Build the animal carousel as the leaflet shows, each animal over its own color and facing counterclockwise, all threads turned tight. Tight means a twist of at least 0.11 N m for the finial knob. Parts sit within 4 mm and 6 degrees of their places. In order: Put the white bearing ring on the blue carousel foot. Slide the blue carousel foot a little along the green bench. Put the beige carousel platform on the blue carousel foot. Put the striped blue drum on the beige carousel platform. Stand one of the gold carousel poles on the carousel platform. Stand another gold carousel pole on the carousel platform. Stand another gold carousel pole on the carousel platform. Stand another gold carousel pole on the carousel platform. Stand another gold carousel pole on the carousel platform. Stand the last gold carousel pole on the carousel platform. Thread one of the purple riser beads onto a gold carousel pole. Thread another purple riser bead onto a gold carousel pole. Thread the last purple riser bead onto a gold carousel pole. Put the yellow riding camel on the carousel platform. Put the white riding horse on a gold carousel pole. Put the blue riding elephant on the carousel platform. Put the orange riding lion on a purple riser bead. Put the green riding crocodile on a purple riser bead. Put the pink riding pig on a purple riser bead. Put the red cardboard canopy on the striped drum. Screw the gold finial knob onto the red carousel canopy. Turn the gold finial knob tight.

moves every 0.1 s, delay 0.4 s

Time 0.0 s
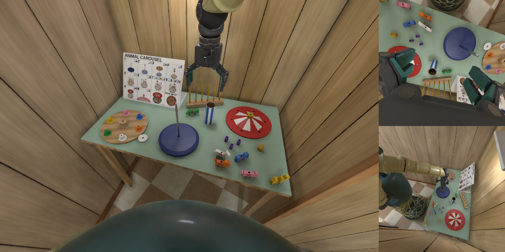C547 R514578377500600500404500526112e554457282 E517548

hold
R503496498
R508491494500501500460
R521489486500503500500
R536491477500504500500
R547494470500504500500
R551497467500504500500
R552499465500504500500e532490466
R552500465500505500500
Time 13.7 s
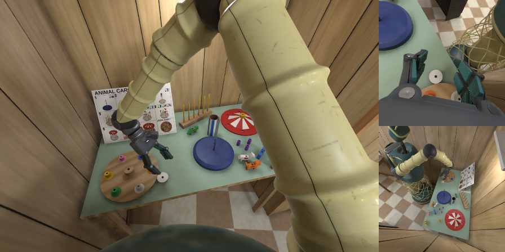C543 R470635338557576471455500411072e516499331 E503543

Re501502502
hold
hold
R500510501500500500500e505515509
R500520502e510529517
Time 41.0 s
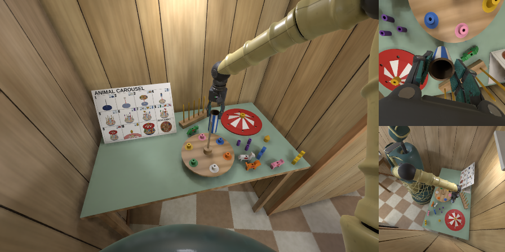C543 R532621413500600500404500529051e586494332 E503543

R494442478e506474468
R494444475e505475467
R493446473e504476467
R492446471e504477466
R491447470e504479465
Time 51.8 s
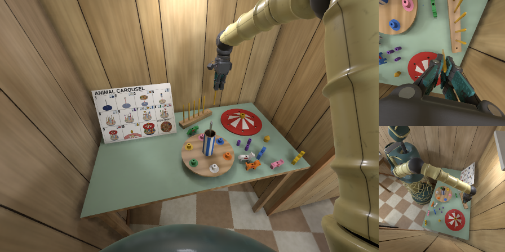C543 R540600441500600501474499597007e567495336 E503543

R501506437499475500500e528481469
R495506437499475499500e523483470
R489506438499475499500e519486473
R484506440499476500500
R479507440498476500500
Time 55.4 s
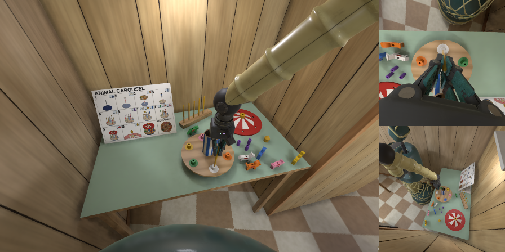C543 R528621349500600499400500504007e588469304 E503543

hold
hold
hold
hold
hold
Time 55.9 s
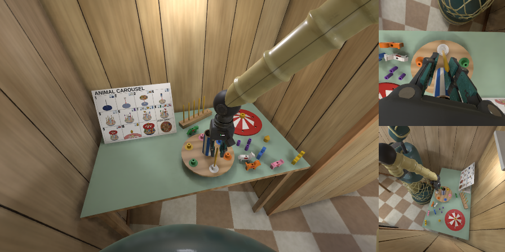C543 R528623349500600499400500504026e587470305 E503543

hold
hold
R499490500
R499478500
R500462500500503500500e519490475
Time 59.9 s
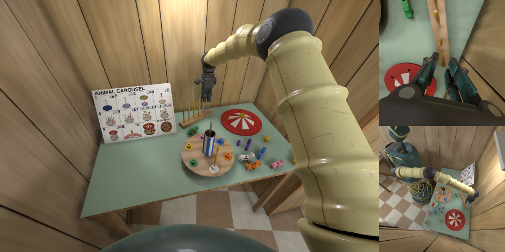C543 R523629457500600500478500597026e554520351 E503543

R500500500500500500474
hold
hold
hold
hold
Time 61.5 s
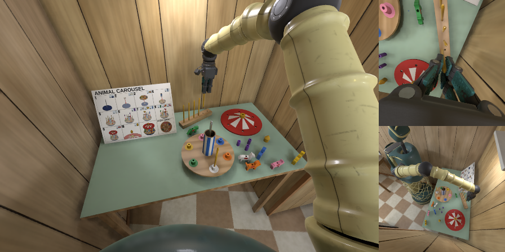C543 R522608450500600501473499596007e556508345 E503543

R488500438499486500500e512468469
R489502439499486500500e510473470
R488502438498486500500e510475471
R488503436498486500500e509477472
R487503437499486500500e508478472
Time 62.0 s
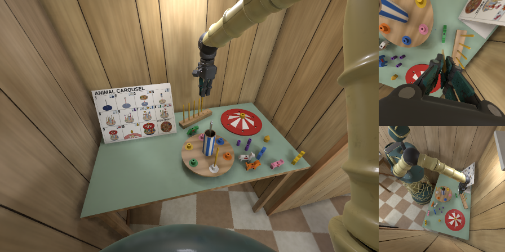C543 R517599421500600501452499588007e561484327 E503543

R487504438499486500500e507481473
R488506438499486500500e506483475
R488509438499486500500
R489514443499487501500
R490519450499489501500
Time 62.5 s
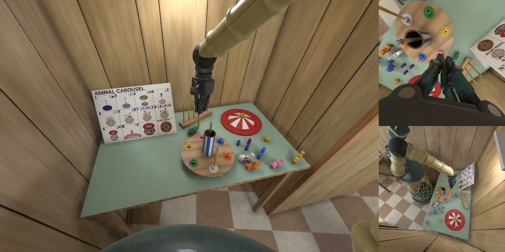C543 R512600388500600501431499572007e566470311 E503543

R493522466499493500500e495500500
R496520483499496500500e495504507
R498513494
hold
hold
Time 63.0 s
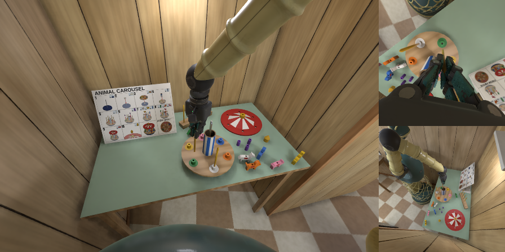C543 R507607358500600501416499555007e565462299 E503543

hold
hold
R500503500
R500505500
R499505500
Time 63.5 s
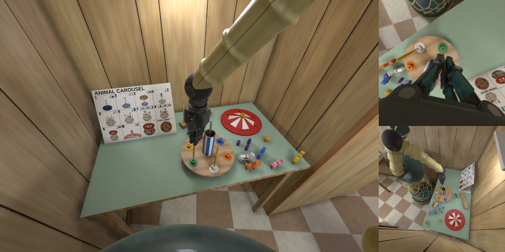C543 R506612355500600500415500553007e564463301 E503543

R499505501499500500500
R500506500
R500506500
R500505500
R499505500
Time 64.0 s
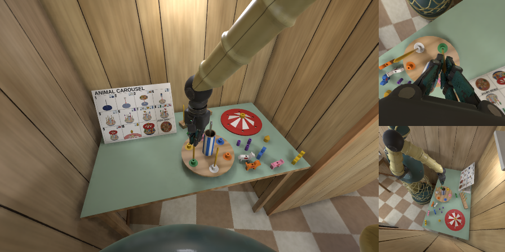C543 R506613355500600500415500553007e563463302 E503543

R500506500
R500506500
R500505500
R500505500
R500506500
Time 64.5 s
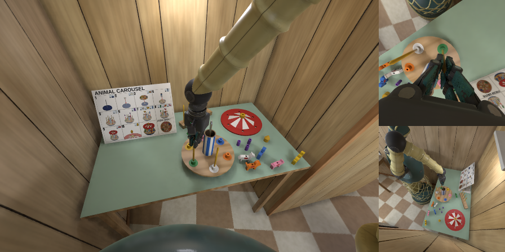C543 R506617355500600499415500553007e562465304 E503543

R500506500
R500505500
R500505499
R500505499500500500519
R500504500
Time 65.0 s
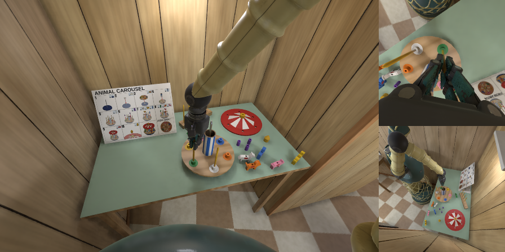C543 R506620356500600499415500553007e560466306 E503543

hold
hold
hold
hold
hold
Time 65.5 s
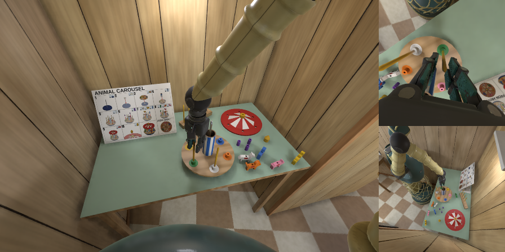C543 R506622355500600499415500553026e558467308 E503543

hold
hold
hold
hold
R499490500e507496495
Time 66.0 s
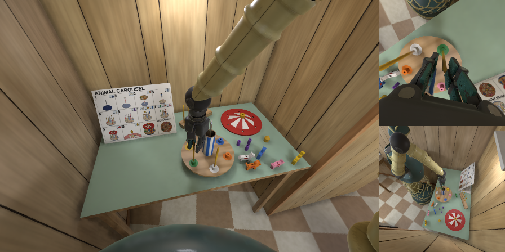C543 R506622355500600499415500553026e558467308 E503543

R499479500e513492488
R500468500e517488481
R501463503e519488480
R502466517e518494489
R503474532500500500500e515503502
R504485547e511512516
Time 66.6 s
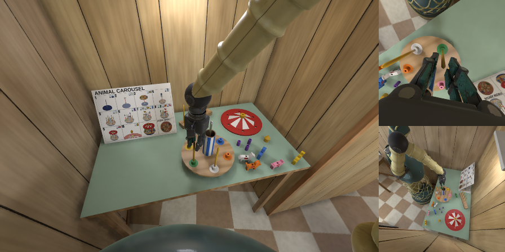C543 R506618355500600499415500553026e561466305 E503543

R505492557e507518526
R506499560e503522531
R506502559e500523532
R506504559e498525532
R506504559e496526531
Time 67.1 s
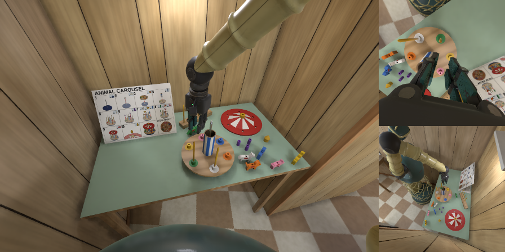C543 R507602368500600499415500553026e570465303 E503543

R505505560e495528531
R505505561e494530532
R506506560502500499500e494532531
R506507560
R505509558
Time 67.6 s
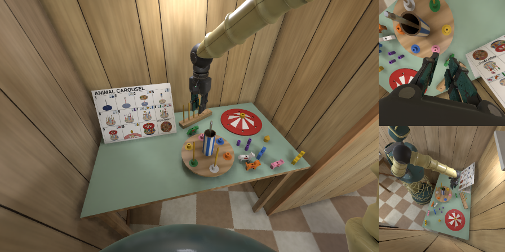C543 R510603400500600498415501553026e570478320 E503543

R505512558
R505517554e489544530
R505522547
R503523531
R500519515
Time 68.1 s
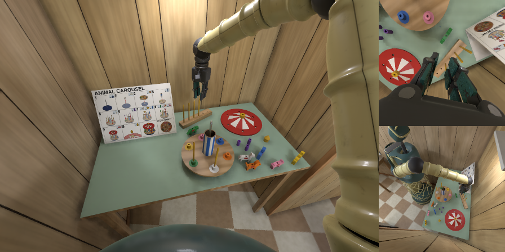C543 R512606432500600499415501553026e566497337 E503543

R499511505
hold
hold
hold
hold
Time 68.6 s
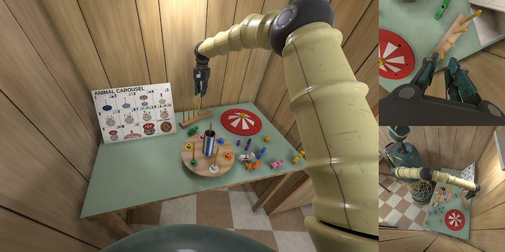C543 R514616452500600499415501553026e560516349 E503543

hold
R501509500
R502519500
R501528501
R500530500
R499525500
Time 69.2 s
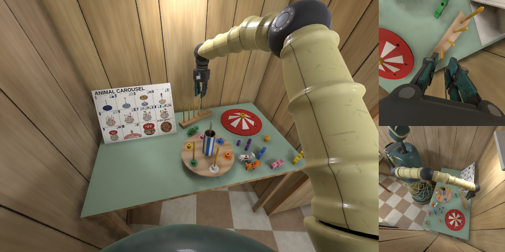C543 R514617453500600500415500553026e560516350 E503543

R500516500e503510504
R500508499
hold
hold
R499499500500500500474
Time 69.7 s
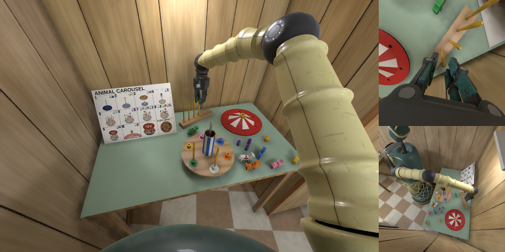C543 R514630453500600500415500553026e559522352 E503543

hold
hold
hold
hold
hold
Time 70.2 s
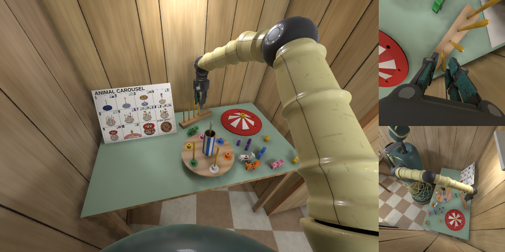C543 R514632453500600500415500553025e560524353 E503543

R500491500
R500479500
R500464498
R502454494
R505450486
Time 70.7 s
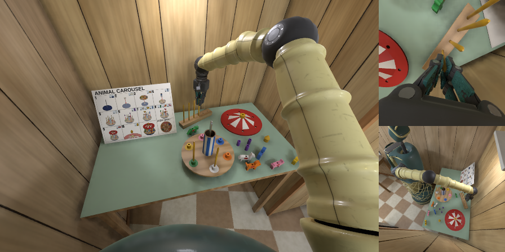C543 R514632453500600500415500553007e560524353 E503543

R509452475e518460476
R513462463e525458472
R517474455
R519486449
R519494446
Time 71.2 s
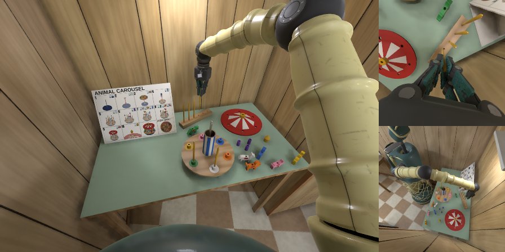C543 R516610449500600500415500553007e562512347 E503543

R519501446e527471469
R520505446e527476470
R520507445e525477469
R519507445
R519507445
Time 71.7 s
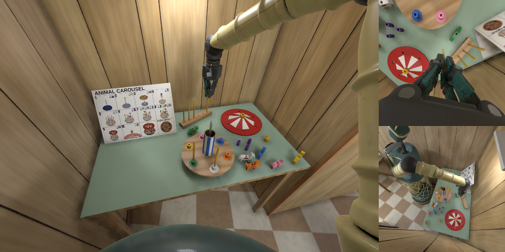C543 R526600424500600501415500553007e575489330 E503543

R519508446499500500500e520481469
R520508446e520484470
R520509446e518485470
R518510449e514486472
R515511455e511489477
